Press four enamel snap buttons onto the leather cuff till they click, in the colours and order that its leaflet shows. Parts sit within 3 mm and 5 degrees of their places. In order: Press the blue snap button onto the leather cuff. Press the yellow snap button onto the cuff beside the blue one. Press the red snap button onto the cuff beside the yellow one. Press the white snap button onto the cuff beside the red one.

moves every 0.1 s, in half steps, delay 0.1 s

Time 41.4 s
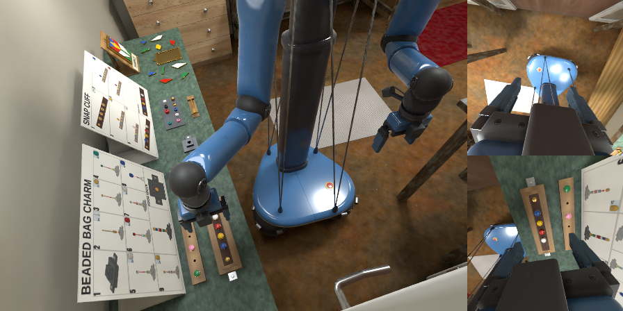C555 R463670315500600500404500472094e499633384 L601670369500600500402500478094e617634444

hold
hold
hold
hold
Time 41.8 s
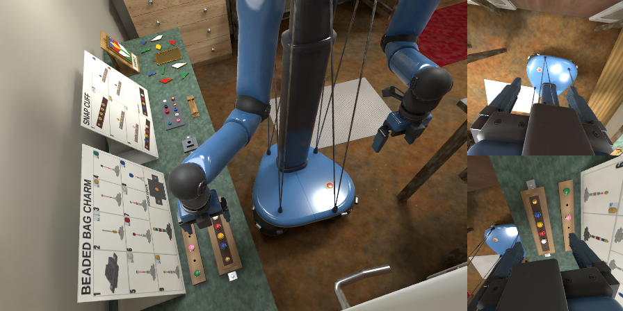C555 R463670314500600500404500472094e498633383 L601670369500600500402500478094e617634444

hold
hold
hold
hold
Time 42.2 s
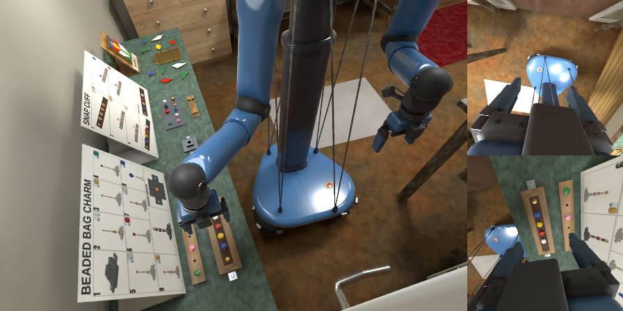C555 R463670314500600500404500472094e498633383 L601670369500600500402500478094e617634444

hold
hold
hold
hold
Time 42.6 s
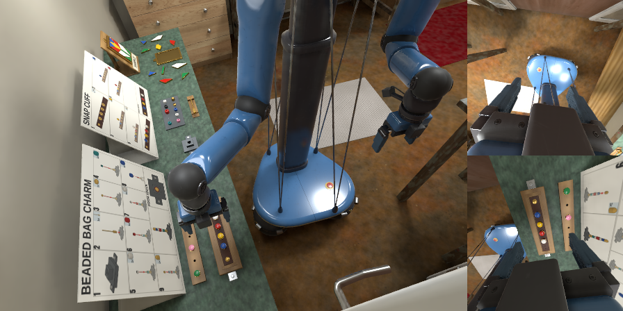C555 R463670314500600500404500472094e498633383 L601670369500600500402500478094e617634444

hold
hold
hold
hold
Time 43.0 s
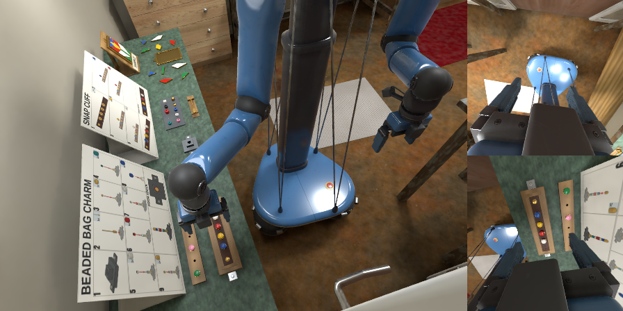C555 R463670314500600500404500472094e498633383 L601670369500600500402500478094e617634444

done
